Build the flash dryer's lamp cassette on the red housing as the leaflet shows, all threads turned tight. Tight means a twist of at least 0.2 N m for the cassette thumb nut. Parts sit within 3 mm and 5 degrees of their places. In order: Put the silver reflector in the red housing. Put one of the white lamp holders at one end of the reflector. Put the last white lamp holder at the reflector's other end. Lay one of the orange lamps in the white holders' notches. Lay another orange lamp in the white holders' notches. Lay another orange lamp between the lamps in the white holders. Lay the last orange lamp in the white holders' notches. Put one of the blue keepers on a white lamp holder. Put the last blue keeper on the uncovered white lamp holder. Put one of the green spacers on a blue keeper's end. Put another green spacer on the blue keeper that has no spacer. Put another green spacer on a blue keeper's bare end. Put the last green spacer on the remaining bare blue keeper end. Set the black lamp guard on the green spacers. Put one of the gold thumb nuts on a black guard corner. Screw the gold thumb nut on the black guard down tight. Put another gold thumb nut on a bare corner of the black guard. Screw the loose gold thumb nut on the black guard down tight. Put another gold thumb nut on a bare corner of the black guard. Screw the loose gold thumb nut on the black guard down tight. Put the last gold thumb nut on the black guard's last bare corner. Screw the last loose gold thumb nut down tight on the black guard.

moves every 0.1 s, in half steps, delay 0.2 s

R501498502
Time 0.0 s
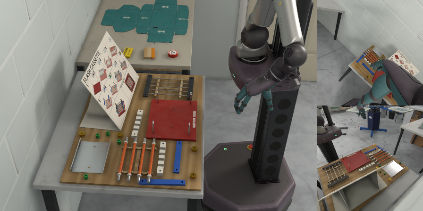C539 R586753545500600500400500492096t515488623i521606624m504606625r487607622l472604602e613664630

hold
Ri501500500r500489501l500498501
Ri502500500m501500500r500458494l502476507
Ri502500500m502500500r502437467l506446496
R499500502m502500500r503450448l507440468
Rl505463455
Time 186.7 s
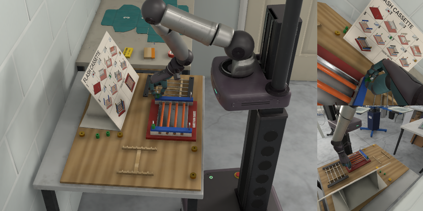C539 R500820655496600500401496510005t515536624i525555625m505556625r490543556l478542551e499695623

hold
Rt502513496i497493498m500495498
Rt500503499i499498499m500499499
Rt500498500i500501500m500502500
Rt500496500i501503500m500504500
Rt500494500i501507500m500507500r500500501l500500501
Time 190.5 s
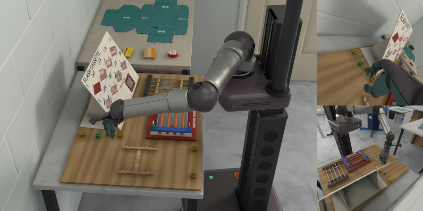C539 R448816587500600501464499593024t515527624i524566625m506566626r490541566l479539559e538726530

R443516557500526500500
R459518540500516500500
R479514522e473526528
hold
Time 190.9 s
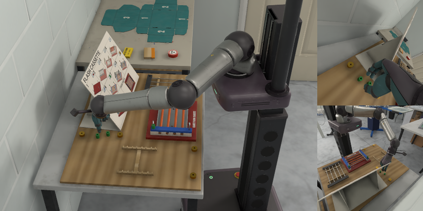C539 R435819598500600500482500598024t515527624i524566625m506566626r490541566l479539559e521733542

R499500504
hold
hold
hold
hold
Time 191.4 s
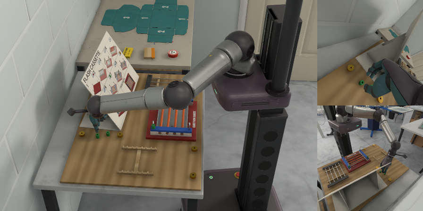C539 R433820600500600500484500599024t515527624i524566625m506566626r490541566l479539559e518736545

hold
R503498503
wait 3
R501516502
R500532500498500501500
R502546499
R502548499
R502544501
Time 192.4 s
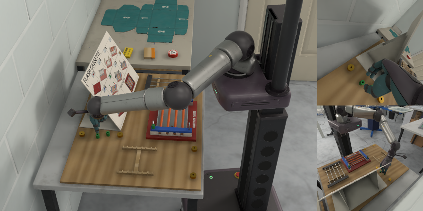C539 R433822600500600500484500599024t515527624i524566625m506566626r490541566l479539559e518737546

R501536502
R502522501
R502510501
hold
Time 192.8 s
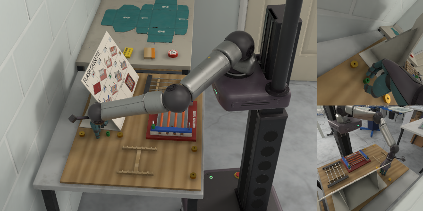C539 R433830600500600500484500599024t515527624i524566625m506566626r490541566l479539559e517741547

hold
hold
Rt500505500i500495500m500494500
hold
Rt500505500i500495500m500494500
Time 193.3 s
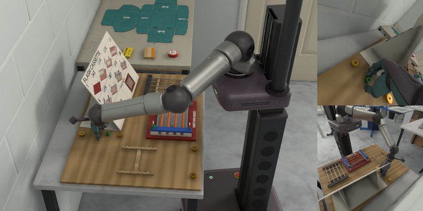C539 R433831600500600500484500599024t515527624i524566625m506566626r490541566l479539559e517742548

Rt500505500i500495500m500494500
Rt500504500i500495500m500494500
Rt500500499i500494500m500494500
Rt500505498i499497499m500498498
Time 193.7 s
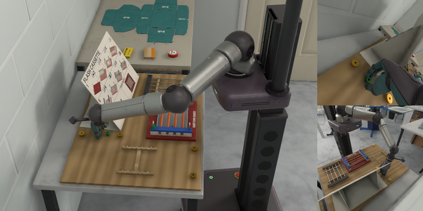C539 R433831600500600500484500599011t515533625i524560626m507558626r490541566l479539559e517742548

Rt501514496i499495498m499496497r500500498l500501498
Rt502522493i498493497m499494496r500500497l500500497
Rt502521493i498491496m499492496l501500497
Ri498490496m500490496r500500497l501500497
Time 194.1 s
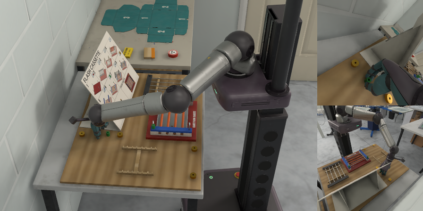C539 R433831600500600500484500599007t515535624i524558626m506556625r490541565l479539558e517742548

Ri498489496r500500497
R501490502t500512496i498492497m500493497l500500498
R501472502r500501497l500500498
R507450496500494500500l500501498
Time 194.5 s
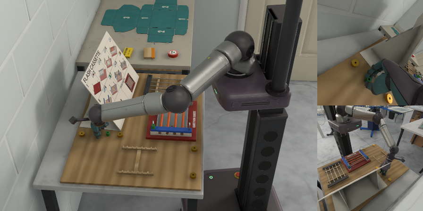C539 R433831600500600500484500599006t516536624i524558625m506556626r490540561l479539555e517742548

R517434485500482500500r500501497l500501498e527454463
R527428476498468501500e540440451
R534426472498460501500
R540428472498456501500t500514495i499492497r500501498l500501499
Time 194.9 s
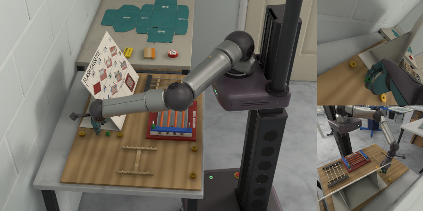C539 R435823598500600499478501598007t516536624i523558625m506556625r490541558l479540552e519737545

R546430477500454500500t500516494i499491497m500492496
R555430483500454500500t500518493i498490496l500501499
R567428488502454499500t500519493m499491495r499501500
R580428496502454501500t500518493
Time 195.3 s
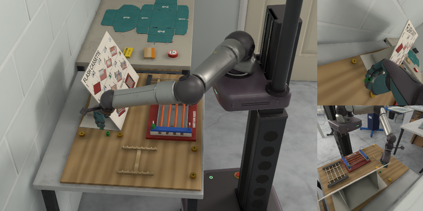C539 R441811594500600499454501589006t516536624i524558625m507556625r490542556l478541551e527724537

R589432506502452501500
R595436519502452499500
R598440531502452499500
R601446541502454499500
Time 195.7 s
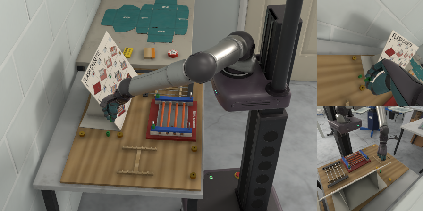C539 R454800593500600499432500573006t516536624i524558625m505556625r489543556l478541551e535701535

R598450546500454500500
R592452549500452500500
R590452554498452501500
R589454560498452501500
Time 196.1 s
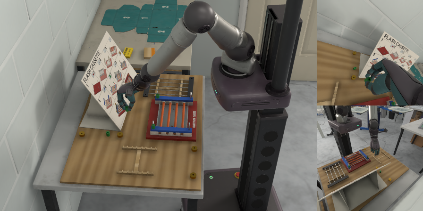C539 R470791600501600500415501553006t516536624i524558625m505556625r489543556l478541551e534668558

R589458567498452499500
R588464569498454499500
R582470571499456498500
R580476571499460498500
